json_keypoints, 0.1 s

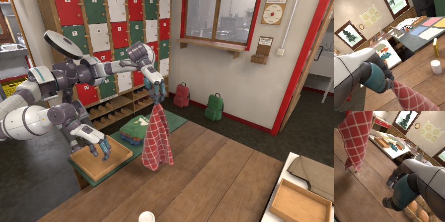R 868 -251 275, 12 5 -99, 93 34 13, 38, tips 22 29 153, 30 87 155, 5 87 154. L 964 32 488, 18 -1 -98, -98 5 -18, 0, tips 21 -48 153, 29 -65 155, 6 -60 154. Base. Camera 1525 -550 902, -56 66 -51, 76 65 2
{"right": {"points": [853.1, -256.3, 394.3, 841.3, -260.7, 271.6, 894.8, -240.9, 279.2], "thumb": [21.6, 28.8, 153.2], "index": [29.7, 86.9, 154.8], "middle": [5.5, 86.8, 154.2]}, "left": {"points": [942.3, 33.3, 606.4, 953.8, 33.0, 486.6, 973.4, 31.9, 490.1], "thumb": [21.5, -47.7, 153.2], "index": [29.5, -64.5, 155.3], "middle": [6.1, -60.3, 153.7]}, "base": [0.0, 0.0, 0.000]}

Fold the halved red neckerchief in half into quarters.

{"right": {"points": [853.0, -256.3, 412.3, 841.2, -260.7, 289.5, 894.8, -240.9, 297.2], "thumb": [21.7, 29.0, 153.2], "index": [29.6, 87.2, 154.9], "middle": [5.5, 86.8, 154.1]}, "left": {"points": [941.1, 32.8, 623.5, 952.4, 32.5, 503.6, 972.1, 31.4, 507.1], "thumb": [23.2, -62.6, 148.1], "index": [29.5, -52.3, 151.0], "middle": [6.4, -56.3, 151.7]}, "base": [-0.1, 0.0, 0.000]}
